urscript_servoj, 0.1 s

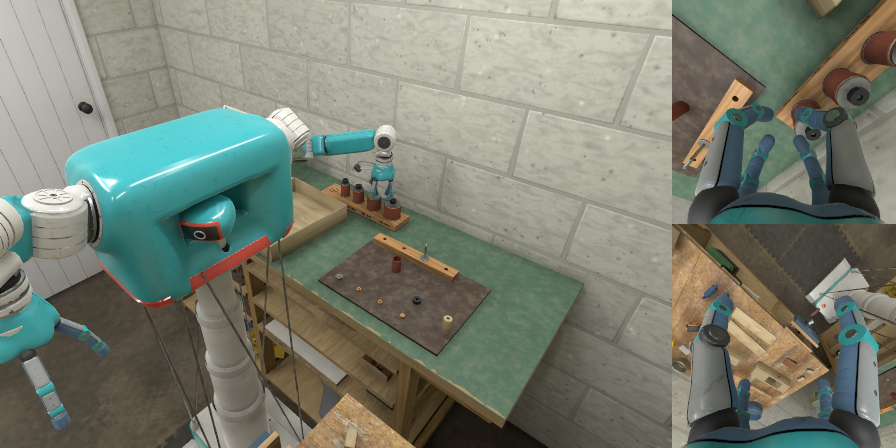R joints 85 105 -59 127 115 -101 -43, 298 -379 454, 1 -9 -100, 2 100 -9, 126, tips 0 -73 123, 72 0 123, 0 72 123, -72 0 123. L joints -43 41 51 111 59 -102 -35, 67 669 152, 0 1 -100, -100 9 0, 36, tips 0 25 123, 24 0 123, 0 -24 124, -25 0 123. Torso joints 625. Base. Camera 775 -360 901, -55 61 -58, 75 66 -1
servoj([1.4804, 1.8252, -1.0297, 2.2223, 2.0154, -1.7613, -0.7567]) # right
rq_move(0) # right
set_thumb([0.000, -0.073, 0.123]) # right
set_index([0.072, 0.000, 0.123]) # right
set_middle([0.000, 0.072, 0.123]) # right
set_ring([-0.072, 0.000, 0.123]) # right
servoj([-0.7456, 0.7152, 0.8985, 1.9373, 1.0377, -1.7756, -0.6101]) # left
rq_move(183) # left
set_thumb([0.000, 0.025, 0.123]) # left
set_index([0.024, 0.000, 0.123]) # left
set_middle([0.000, -0.024, 0.124]) # left
set_ring([-0.025, 0.000, 0.123]) # left
set_torso([0.625])
set_base([0.000, 0.000, 0.0000])

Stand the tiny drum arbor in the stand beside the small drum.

servoj([1.4783, 1.8257, -1.0309, 2.2230, 2.0135, -1.7582, -0.7576]) # right
servoj([-0.7007, 0.7988, 0.7990, 1.9489, 1.0621, -1.7538, -0.3107]) # left
set_thumb([0.000, 0.024, 0.124]) # left
set_index([0.025, 0.000, 0.123]) # left
set_middle([0.000, -0.025, 0.124]) # left
set_ring([-0.024, 0.000, 0.123]) # left
